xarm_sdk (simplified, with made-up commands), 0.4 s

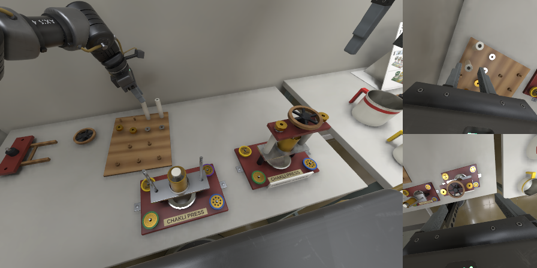R 357 -429 409, 0 0 -100, 0 -100 0, 110. L 686 88 136, 4 -26 -97, -99 -17 0, 38. Base. Camera 123 -20 537, 61 -15 -78, -24 -97 0
right.set_servo_cartesian([357.1, -428.7, 409.0, -179.9, 0.0, 0.0])
right.set_gripper_position(850)
left.set_servo_cartesian([686.0, 88.5, 136.3, 180.0, -15.0, -80.3])
left.set_gripper_position(293)
base.move(0.0, 0.0, 0.0)

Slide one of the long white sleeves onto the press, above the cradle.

right.set_servo_cartesian([357.7, -427.8, 409.2, -180.0, 0.0, 0.0])
left.set_servo_cartesian([686.5, 89.1, 95.3, 180.0, -15.0, -80.3])
base.move(0.1, 0.0, 0.0)
